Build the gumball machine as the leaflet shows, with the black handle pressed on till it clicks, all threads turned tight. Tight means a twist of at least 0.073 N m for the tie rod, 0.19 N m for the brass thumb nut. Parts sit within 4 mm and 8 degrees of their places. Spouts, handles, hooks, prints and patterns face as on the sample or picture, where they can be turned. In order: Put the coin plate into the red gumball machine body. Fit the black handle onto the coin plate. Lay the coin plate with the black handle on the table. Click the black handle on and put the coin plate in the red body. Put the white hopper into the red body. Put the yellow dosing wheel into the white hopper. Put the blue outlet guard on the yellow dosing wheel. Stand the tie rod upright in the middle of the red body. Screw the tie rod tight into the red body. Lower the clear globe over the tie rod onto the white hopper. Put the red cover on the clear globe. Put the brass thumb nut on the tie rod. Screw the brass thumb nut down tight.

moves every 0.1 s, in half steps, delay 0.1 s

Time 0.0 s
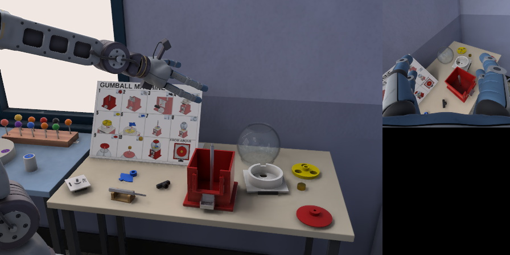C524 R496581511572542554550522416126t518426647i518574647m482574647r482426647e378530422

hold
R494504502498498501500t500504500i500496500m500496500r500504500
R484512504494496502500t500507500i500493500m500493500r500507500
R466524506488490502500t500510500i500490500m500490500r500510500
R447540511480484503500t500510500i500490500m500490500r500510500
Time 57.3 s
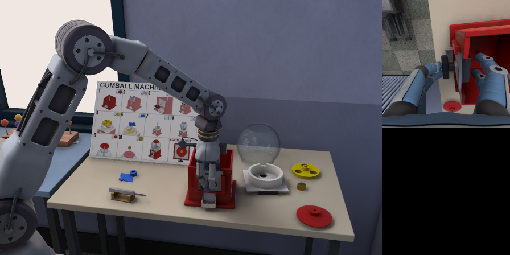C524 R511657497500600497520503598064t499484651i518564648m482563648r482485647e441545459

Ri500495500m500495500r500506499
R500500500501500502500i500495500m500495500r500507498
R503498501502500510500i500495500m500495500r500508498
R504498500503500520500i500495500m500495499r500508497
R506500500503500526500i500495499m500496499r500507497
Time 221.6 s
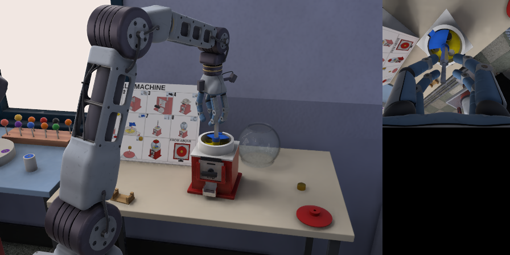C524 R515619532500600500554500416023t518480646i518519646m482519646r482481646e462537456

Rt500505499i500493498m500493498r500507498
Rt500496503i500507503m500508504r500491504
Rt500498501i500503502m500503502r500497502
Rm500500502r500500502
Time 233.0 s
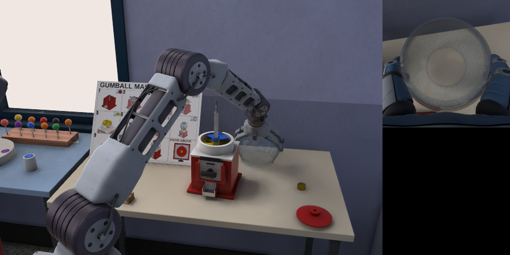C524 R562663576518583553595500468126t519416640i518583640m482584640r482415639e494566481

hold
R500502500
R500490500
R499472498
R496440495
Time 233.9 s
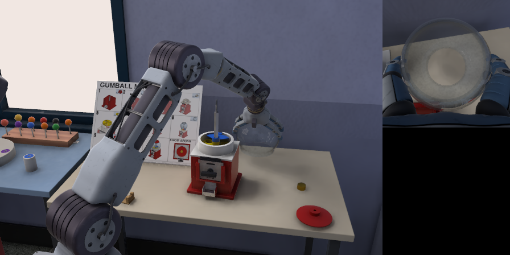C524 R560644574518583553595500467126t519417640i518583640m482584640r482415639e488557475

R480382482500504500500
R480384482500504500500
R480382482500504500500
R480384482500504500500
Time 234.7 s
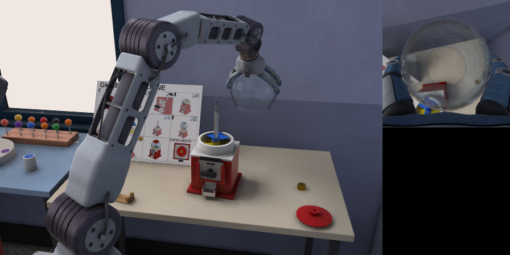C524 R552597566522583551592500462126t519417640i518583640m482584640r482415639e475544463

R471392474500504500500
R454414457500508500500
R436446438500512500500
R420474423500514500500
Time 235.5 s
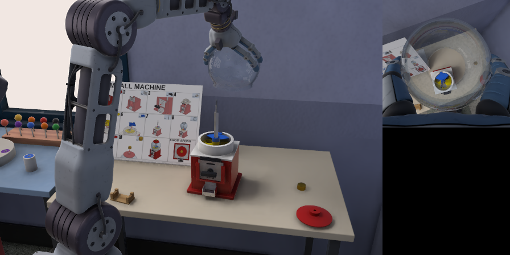C524 R528577542530583548585500448126t519417640i518583640m482584640r482416639e449530436

R440538443498512501500
R465564468
R486582486
R497596499
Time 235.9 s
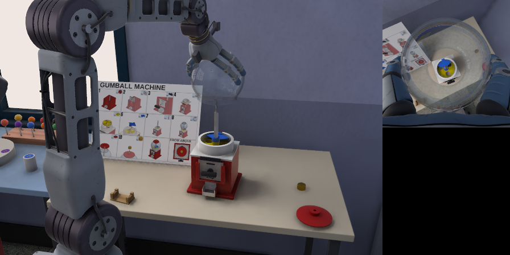C524 R518587533533583545581499442126t519417640i518583640m482584640r482416639e443529428

R499592498
R500590500
R500584500
R500566500i501456509m501459510
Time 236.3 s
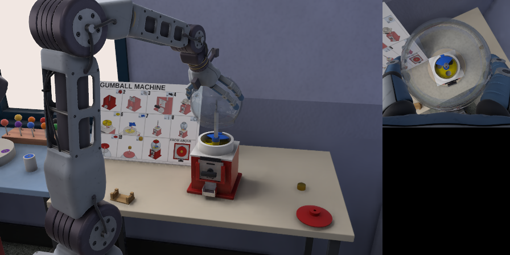C524 R518606533533583545581499442126t519417640i518583640m482584640r482416639e445529431

R499542498
R499518498
hold
hold
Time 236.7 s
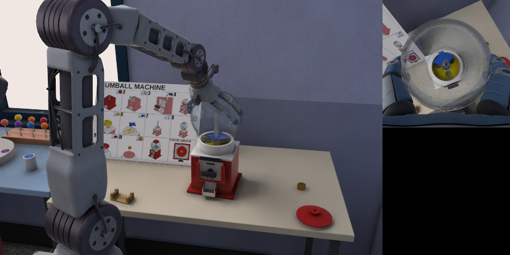C524 R518614533533583545581499442126t519417640i518583640m482584640r482416639e446529432

R500508500
R501518502i501456509m501460510
R501530502i501456509m501460510
R500534500i501456509m501460510
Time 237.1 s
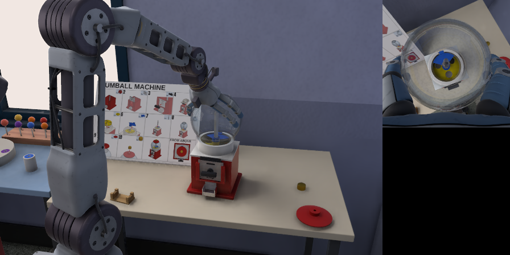C524 R518617533533583545581499442126t519417640i518583640m482584640r482416639e446530433

R499534498i501456509m501460510
R499530498i501456509m501460510
R500524500i501456509m501460510r501546510
R498522501
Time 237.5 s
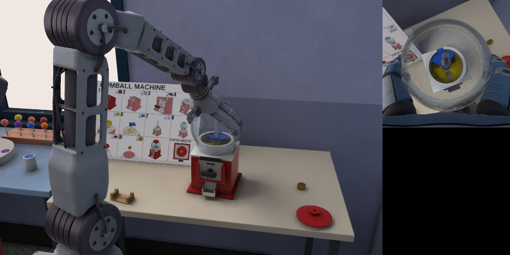C524 R518625533533583545581499442126t519417640i518583640m482584640r482416639e448530436

R497518499
R499512498
hold
R500508500499500498500
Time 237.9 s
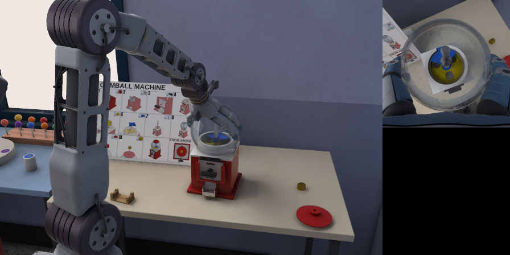C524 R518627533533583546581500442126t519417640i518583640m482584640r482416639e449530436

Rt498528508i501455509m501460510r501546510
hold
Rt499521507i501467509m501471509r501533510
Rt500507503i500489505m500490505r500511505
Rt501500500i500501500m500500501r500500501
R501506497t500499500m500501500r500499500
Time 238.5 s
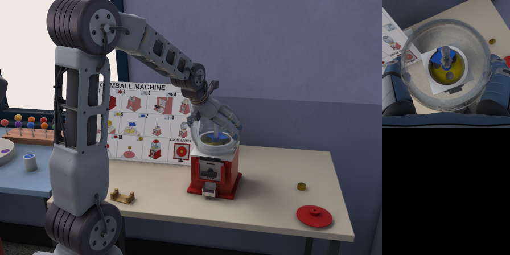C524 R518627533533582546581500442126t519415639i518584640m482586639r482415638e449530436

Rt500500499i500500499r500500499
Rt500500499m500499500r500501500
Rt500498498i500502498m500501498r500499499
Rt499492494i500508495m500507495r500492496
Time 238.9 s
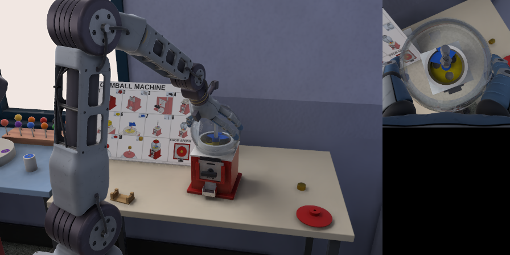C524 R518627533533582546581499442126t519414638i518586638m482587638r482412637e449530437

Rt499487490i500515491m500514491r500485491
Rt499488490i500515491m500515491
Rt500492493i500510494m500509494r500492495
Rt500496498r500497498
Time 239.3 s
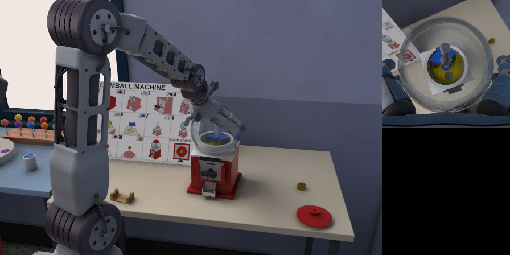C524 R518627533534583545581499442126t518401628i518600630m482602629r482399630e449530437

R500494500t500504504i500494503m500494503r500505503
R497482499t500508507i500489507m500491505r500510506
R497464497t500511509i500487509m500489507r500513508
R496440495t500510508i500488508m500490507r500512508
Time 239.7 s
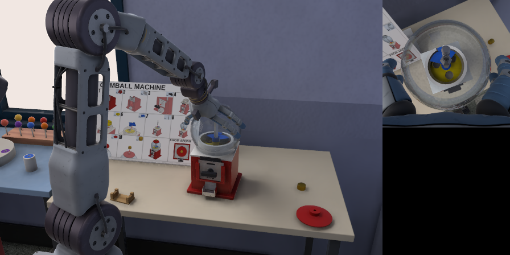C524 R517624533534583545581499442126t518407634i518592635m482593634r482407634e448530435

R496422495t500510508i500490507m500489508r500512508
R495412493t500511507i500490506m500488507r500511507
R506412493500502500500t500511507i500490506m500488507r500511507
R529418491504508499500t500511505i500489505m500488505r500511505
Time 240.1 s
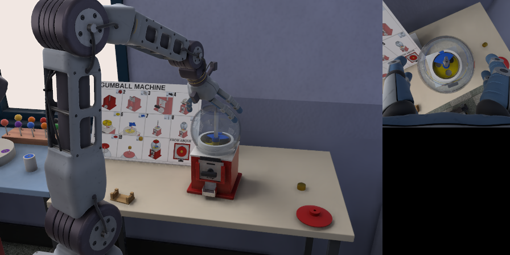C524 R517607531534582545581499442126t518420643i518580643m482579643r482420643e443529429

R558438489508514499500t500509504i500488504m500490504r500511504
R586464485510518498500t500507502i500490502m500491502r500510502
R602492481507520497500t500505501
R606516475506522498500t500503499i500499500m500499500r500501500
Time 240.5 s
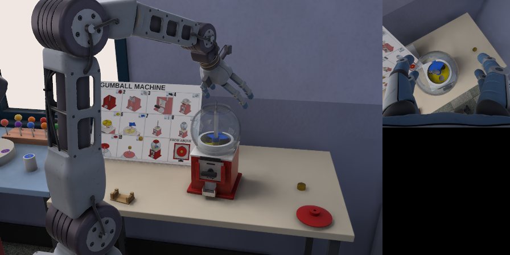C524 R533599528540580546574502433121t518431647i518568647m482568647r482432647e446529431

R600532469502520499500t500501500i500489502m500489502r500511502
R593548463498518501500t500497500i500499500m500499500r500501500
R585556460494516502500t500501500r500499500
R579564455493516503500i500505499r500495499
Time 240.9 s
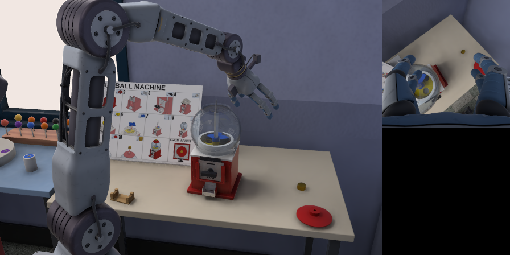C524 R550606522544580541566502425117t518430647i518563648m482563648r482437648e453531435

R575570455493514505500
R568576453494514507500
R564578453494514507500
R560580450492512507500
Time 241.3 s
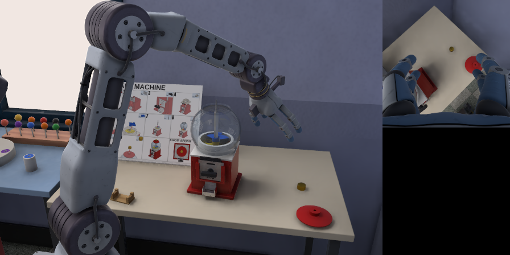C524 R567622512544584532557501418118t518433647i518567647m482566647r482433647e467534442

R558582450492512507500
R556582449494512507500
R554582450494512507500
R553584448494512507500
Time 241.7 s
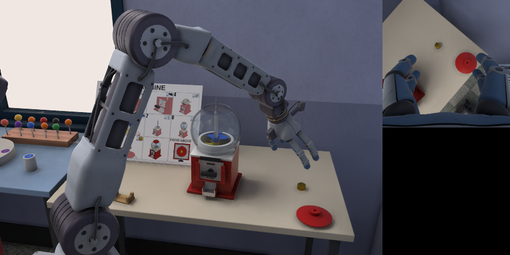C524 R578639501542587524550500413118t518433647i518567647m482566647r482433647e480540445

R551586449496514508500
R551584447498514507500
R546582451498512505500
R538578458497510503500
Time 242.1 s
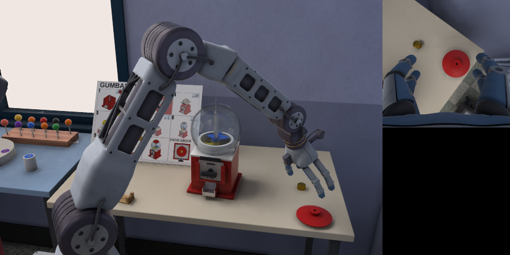C524 R587654492539590519543500410118t518433647i518567647m482566647r482433647e490545446

R527568471499508503500
R515550484
R506530493
hold
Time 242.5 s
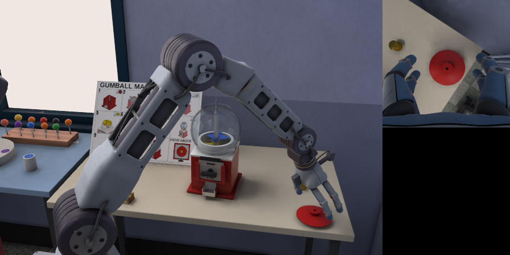C524 R592667487539591517539501408118t518433647i518567647m482566647r482433647e500552447

R500504500
hold
hold
R503512501
R504524500
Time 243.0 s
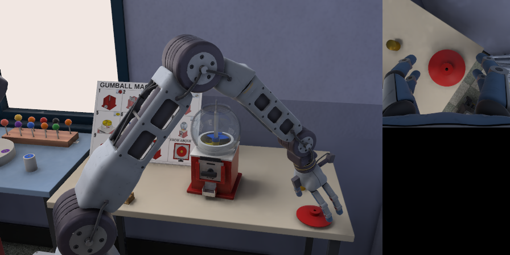C524 R593668487539591517539500408118t518433647i518567647m482566647r482433647e500552448

R507534502
R507534502
R507534502
R505528502
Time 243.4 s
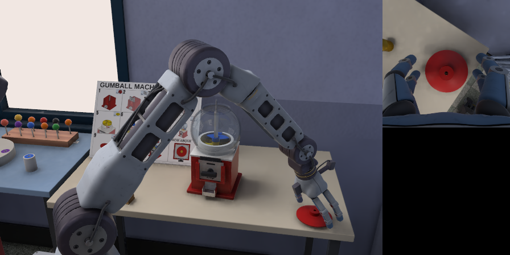C524 R594675487539591517539500408118t518433647i518567647m482566647r482433647e503555449

R503516501
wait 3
Rm500495500r500505500
R500502500500500500500m500489502r500510502
Rm500490502
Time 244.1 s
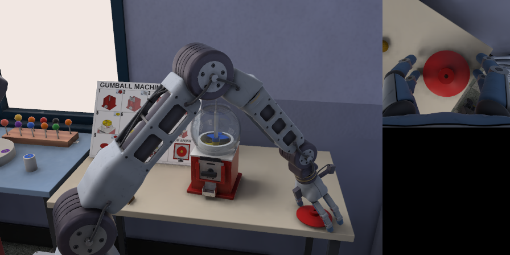C524 R594677487539591517539500408118t518433647i518567647m482566647r482434647e505557450

Rm500494502r500506502
Rm500499500r500501500
Rm500503500r500498500
Rm500504499r500496499
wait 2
R500500500
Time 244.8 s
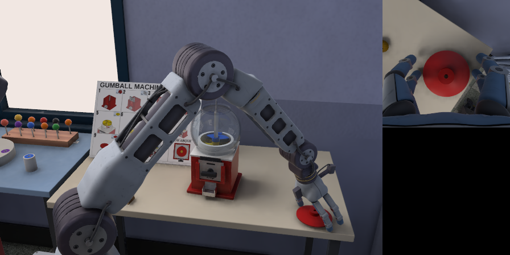C524 R594677487539591516539500408118t518433647i518567647m482565647r482434647e505557450

R500498500m500499500
Rm500497501
hold
Rm500498500
Rm500499500
Rm500495500r500505500
Rm500489501r500512502
Rr500512502
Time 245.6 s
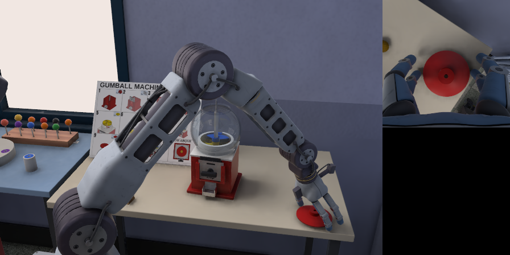C524 R595677487539591516539500408118t518433647i518567647m482559647r482438647e505557450

Rm500487501r500511501
Rm500484501r500512501
Rr500513501
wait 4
R498488501
R495472504
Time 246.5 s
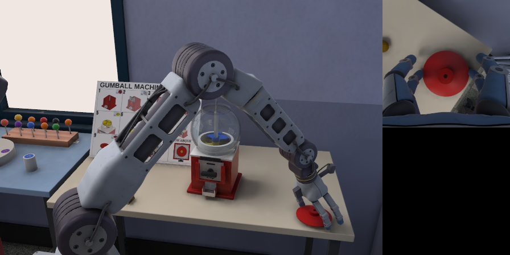C524 R595677487539591516539500408118t518433647i518567647m482556648r482441648e505557450

R486448514498498501500
R470430524499494503500
R456418538500490504500
R446416544498490505500
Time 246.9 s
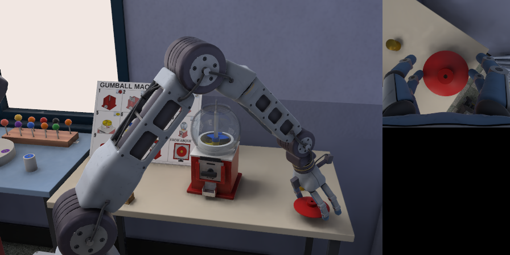C524 R590666491538591517541500409118t518433647i518567647m482556648r482441648e497550449

R442416551500490504500
R444412549501490502500
R447412547501490502500
R447410547501490502500
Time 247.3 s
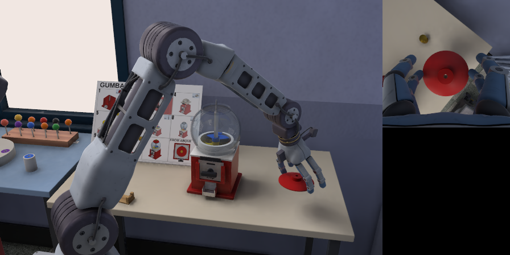C524 R579649500535592519548500412118t518433647i518567647m482556648r482441648e484543448

R447410547503490501500
R447410546504490500500
R447410546504490500500
R446410544504490500500
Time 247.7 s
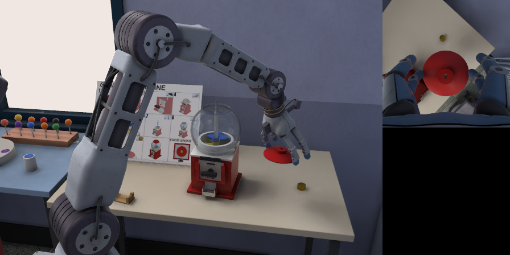C524 R569633509533592522553502415118t518433647i518567647m482556648r482441648e476538446

R441414543504488500500
R439416542504488499500
R435418543504486499500
R431420545504486499500
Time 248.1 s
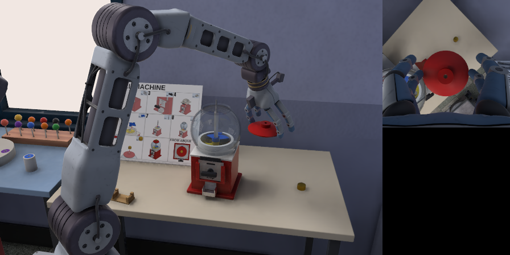C524 R555613519532591528560504420118t518433647i518567647m482556648r482441648e463534443

R427426544502484499500
R421432546500482500500
R415444547497478499500
R411454548497476499500
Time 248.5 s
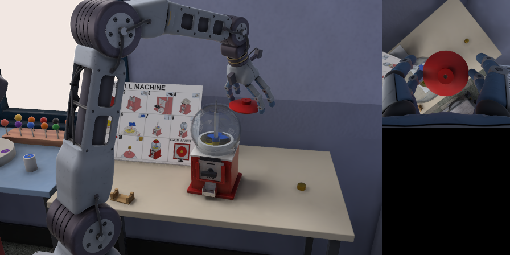C524 R542600527529590532568504427118t518433647i518567647m482556648r482441648e457532440

R412472545496474500500
R424488541494476500500
R450506527496484500500
R476518511
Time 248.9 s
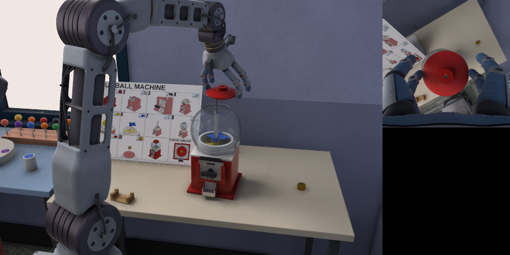C524 R524593536525591534579501439118t518433647i518567647m482556648r482441648e452531440

R494516502500498500500
hold
hold
hold
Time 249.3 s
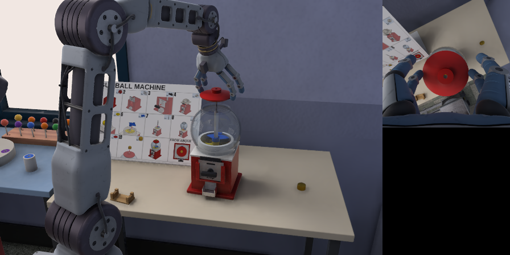C524 R521596538524591534581500442118t518433647i518567647m482556648r482441648e451531440

R502510499499500503500
R502520499497500503500
R502532499
R500534500
R499532498
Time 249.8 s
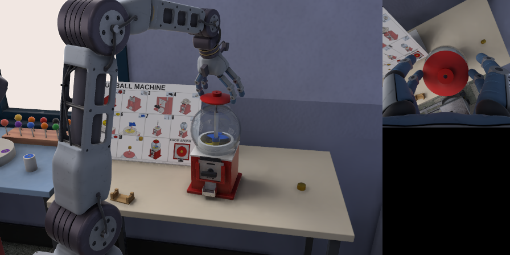C524 R522600538523592533581500442118t518433647i518567647m482556648r482441648e452531441

R500526500
R499522498
R500518500
hold
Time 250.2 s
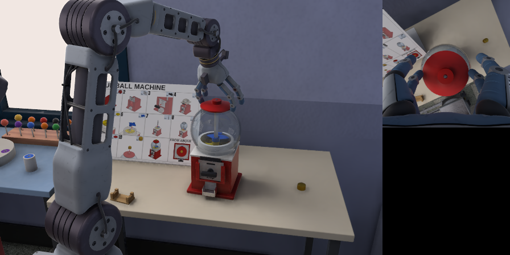C524 R522606537523592532581500442118t518433647i518567647m482556648r482441648e453532442

R500502500
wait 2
Rm500493501r500506501
Rm500500501r500500501
Rt500499500m500501500r500499500
Ri500501500
Rt500498500i500502500m500501500r500499500
Rt500499500i500501500
Ri500499500
R500498500t500501500i500498500m500503500r500498500
R499492498t500502500i500498500m500506499r500497499
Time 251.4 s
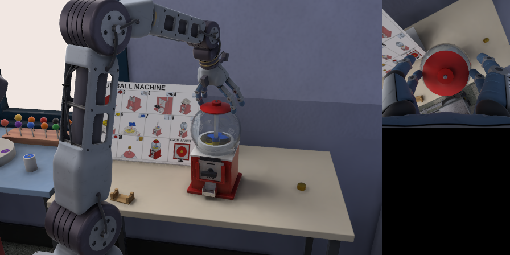C524 R522607537523592532581500442121t518431647i518568647m482558648r482439648e453532442

R497484497t500503500i500498500m500506499r500497499
R496472495
R495464493
R495464493r500499500
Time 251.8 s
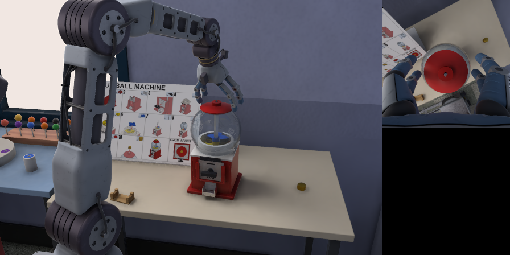C524 R521604537523592532581500442115t518434647i518565647m482564647r482436647e452531441

R496476495
R499488498m500501500
R500496500
hold
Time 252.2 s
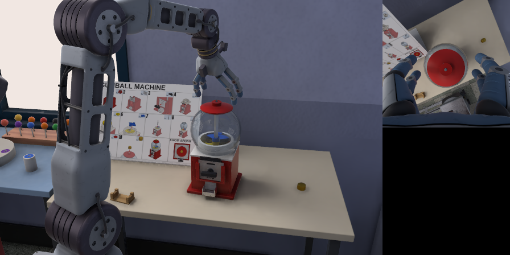C524 R520599536523592532581500442114t518434647i518565647m482565647r482435647e451531439

hold
R511498500499496498500t500504500i500498500m500497500r500503500
R525492497497490497500t500507500i500494500m500494500r500507500
R549484494493482494500t500510500i500491500m500491500r500510500
R570480493492474490500t500509500i500490500m500490500r500511500
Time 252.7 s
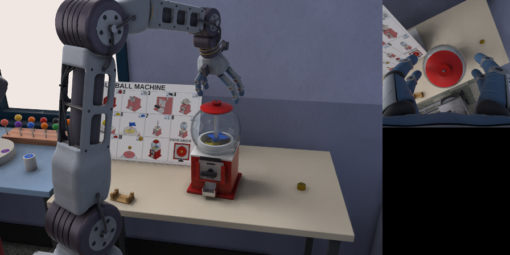C524 R523598536523592532583499444109t518438647i518563647m482563647r482437647e452531440

R591486492487462488500t500507500i500489500m500489500r500511500
R601498490482454485500t500505500i500489500m500489500r500511500
R602520492478448487500t500505500i500489500m500489500r500511500
R595540490476444488500t500506500i500489500m500489500r500512500
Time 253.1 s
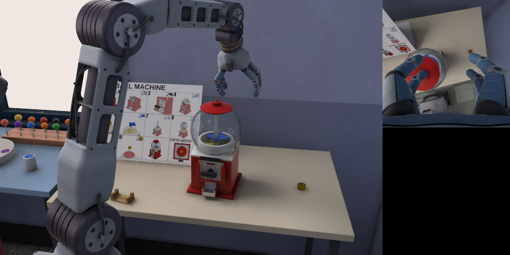C524 R542596534522593529595486472084t518448647i518548647m482548647r482452647e465535448

R588560491473442491500t500507500i500489500m500489500r500512500
R580572491474442493500t500508500i500489500m500488500r500512500
R574584494475444496500t500508500i500490500m500490500r500505500
R569590491476444498500t500508500i500495500m500495500r500505500
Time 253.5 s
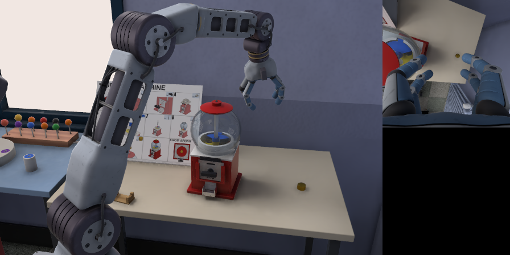C524 R558606532518596521597479509065t518456647i518537647m482537647r482464647e476541456

R565596491477442500500t500509500i500496500m500496500r500503500
R559598493477442502500t500501500r500502500
R557600492480442503500t500509498i500484496m500484496r500515496
R555602492481444505500t500502500i500499500m500499500r500501500
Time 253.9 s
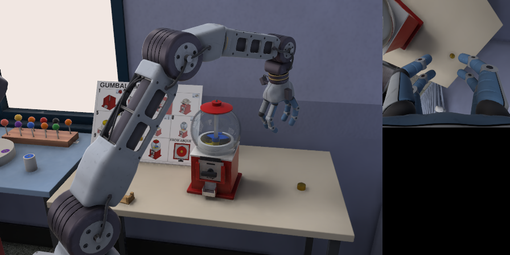C524 R572628530511599510583486554050t518464647i518531647m482530647r482469647e494556466

R554604490485444506500t500505500i500502500m500502500
R554604490488444507500
R556598490490444508500
R555596492494446507500r500499500
